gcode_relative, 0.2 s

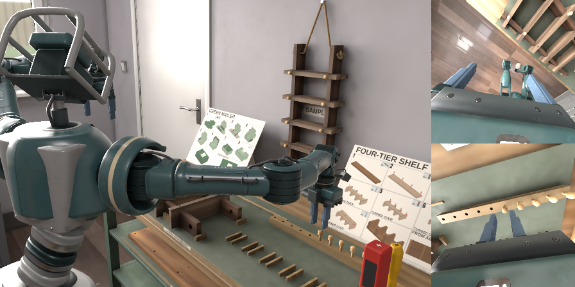R 464 -547 99, 0 0 -100, -40 -91 0, 28. L 408 254 356, 0 0 -100, 0 -100 0, 110. Base. Camera -585 -759 643, 84 45 -28, 47 -88 0

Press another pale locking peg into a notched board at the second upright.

T1 G91 G1 X0.0 Y-1.6 Z-0.1
